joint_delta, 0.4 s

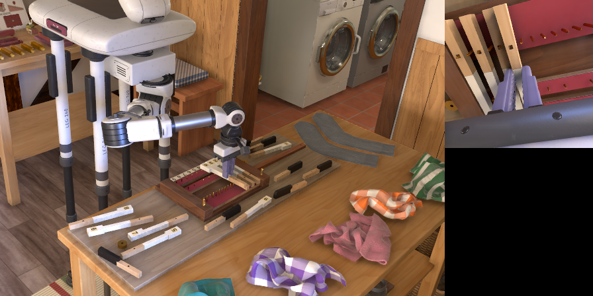R joints 63 100 -78 126 -74 94 65, 613 14 68, 0 0 -100, 1 -100 0, 11. Torso joints 578. Base. Camera 1625 -1131 1043, -58 64 -50, 71 70 7

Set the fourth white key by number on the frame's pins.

R502499500504496497502515 B500500500
